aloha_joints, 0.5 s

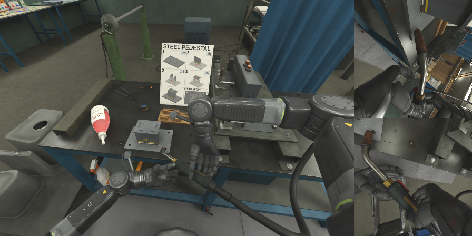R joints 86 37 -92 109 106 -97 115, 280 -107 144, -76 36 -55, 28 -58 -76, 30, tips 19 25 124, 20 70 126, 3 69 125, -13 68 121, -28 62 108. L joints 18 28 -49 94 -57 39 -114, 346 -63 92, -9 -84 53, -31 53 79, 75, tips 14 1 124, 24 -89 125, 6 -90 125, -10 -40 63, -21 -39 58. Torso joints 265. Base. Head -8 42. Camera 78 -15 611, 70 -10 -70, -14 -99 0
[0.320, 0.483, -0.863, 1.640, -0.991, 0.674, -1.994, 0.79, 0.014, 0.001, 0.124, 0.024, -0.089, 0.125, 0.006, -0.090, 0.125, -0.010, -0.040, 0.063, -0.021, -0.039, 0.058, 1.495, 0.647, -1.614, 1.897, 1.851, -1.699, 2.001, 0.31, 0.019, 0.025, 0.124, 0.020, 0.070, 0.126, 0.003, 0.069, 0.125, -0.013, 0.068, 0.121, -0.028, 0.062, 0.108, 0.265, 0.000, 0.000, 0.000, -0.141, 0.735]

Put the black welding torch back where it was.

[0.210, 0.670, -0.735, 1.769, -0.884, 0.769, -2.031, 0.73, 0.015, -0.004, 0.125, 0.024, -0.090, 0.126, 0.006, -0.090, 0.125, -0.010, -0.040, 0.066, -0.021, -0.039, 0.060, 1.546, 0.692, -1.566, 2.055, 1.942, -1.716, 2.133, 0.16, 0.017, 0.065, 0.106, 0.020, 0.041, 0.115, 0.004, 0.055, 0.120, -0.012, 0.062, 0.120, -0.028, 0.060, 0.108, 0.265, 0.000, 0.000, 0.000, -0.141, 0.734]
